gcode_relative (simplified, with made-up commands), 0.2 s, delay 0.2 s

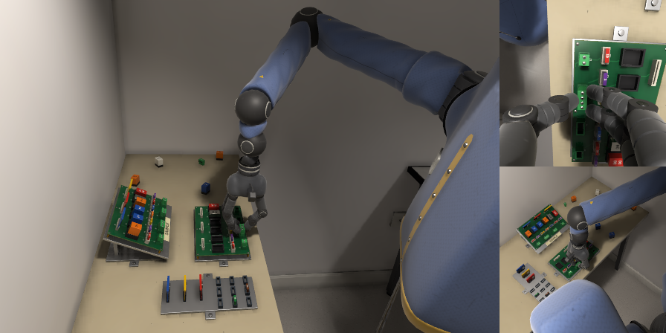R 586 -139 59, 3 2 -100, 90 44 4, 9, tips 0 -17 176, 15 14 178, -15 15 178. Base. Camera 312 745 748, 25 -84 -47, -94 -32 7

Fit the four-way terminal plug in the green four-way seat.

G91 G1 X-0.2 Y-0.7 Z-4.8 A0.0 B0.0 C0.0 S0.0
M100 (thumb) 0.0 1.3 -0.1
